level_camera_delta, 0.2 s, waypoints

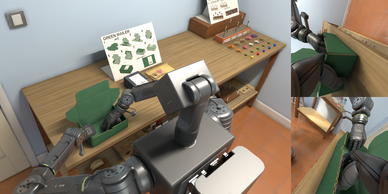R -121 954 792, 3 100 2, -87 4 -50, 53, tips 13 7 105, 18 71 105, 4 73 105, -10 72 102, -23 75 92. L -249 952 735, -36 83 42, -76 0 -66, 4, tips 12 -24 104, 18 -40 105, 4 -41 104, -10 -40 103, -23 -40 92. Base. Camera 1770, 4 67 74, 100 -5 0

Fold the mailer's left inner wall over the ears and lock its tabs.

R503508500501498497501t500500500i500501500m500499502r500500500l500500500 L493496499472499475496t504471487i498516491m500507496r501506497l500501500 B500500500
